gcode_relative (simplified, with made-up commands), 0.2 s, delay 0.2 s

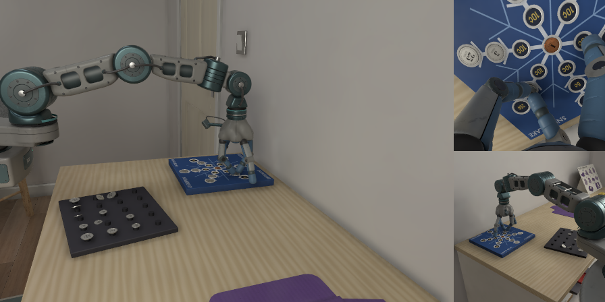R 747 -170 39, 2 0 -100, 100 8 2, 2, tips 0 -10 157, 100 0 154, 0 11 157, -100 0 154. Base. Camera 321 -1077 403, 38 88 -29, 92 -39 3

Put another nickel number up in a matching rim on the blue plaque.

G91 G1 X0.0 Y0.0 Z0.0 A0.0 B0.0 C0.0 S14.8
M100 (thumb) 0.0 -1.0 0.5
M100 (index) 4.5 0.0 -3.8
M100 (middle) 0.0 1.2 0.3
M100 (ring) -2.5 0.0 -1.9
